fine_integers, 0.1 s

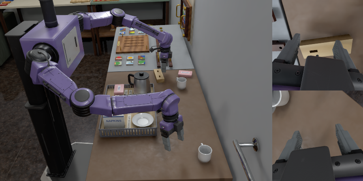R 662 -348 100, 15 -13 -98, -63 -77 0, 76. L 588 387 63, 0 -1 -100, -11 -99 1, 74. Base. Camera 651 -1191 937, -14 82 -56, 99 13 -5
66209,-34834,10023,28817,-10297,2787,7631,58783,38725,6274,31321,-1671,-7,7442,0,0,0

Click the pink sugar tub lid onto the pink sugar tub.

66202,-34869,10050,28822,-10308,2785,7631,59173,39365,5880,31358,-1931,88,7442,18,-1,-2
